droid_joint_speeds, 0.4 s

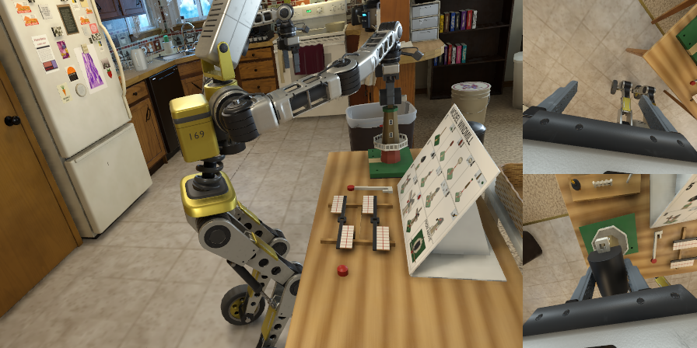R joints 99 1 -80 37 -93 103 65, 581 -54 248, 1 1 -100, -47 -88 -1, 49. L joints -16 128 30 99 128 -93 26, 384 339 338, 0 0 -100, 0 -100 0, 110. Torso joints 347. Base. Camera -102 -1128 624, 17 88 -43, 95 -26 -16

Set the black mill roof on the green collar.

[-0.06, 0.03, -0.01, 0.08, -0.01, -0.05, 0.04, 0.66, 0.00, 0.00, 0.00, 0.00, 0.00, 0.00, 0.00, 0.00, 0.000, 0.000, 0.000, 0.000]
